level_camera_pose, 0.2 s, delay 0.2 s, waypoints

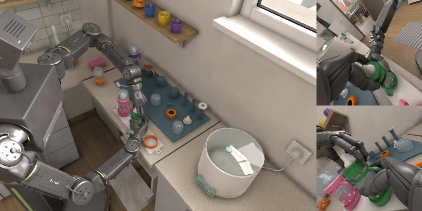R -63 956 820, -43 14 89, 90 0 44, 51, tips 13 8 105, 18 72 106, 3 72 105, -11 72 102, -23 68 91. L -60 904 827, -1 100 1, -44 -2 90, 52, tips 14 -7 105, 20 -73 105, 5 -70 105, -8 -35 47, -18 -35 43. Base. Camera 1028, 4 72 69, 100 -5 0
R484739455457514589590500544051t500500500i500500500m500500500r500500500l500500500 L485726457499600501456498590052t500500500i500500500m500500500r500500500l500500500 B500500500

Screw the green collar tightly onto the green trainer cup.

R485739455456514589590500544037t501525496i499487499m500492499r500496500 L485726455499600500545500589037t500476497i499512499m500510498r499499500 B500500499
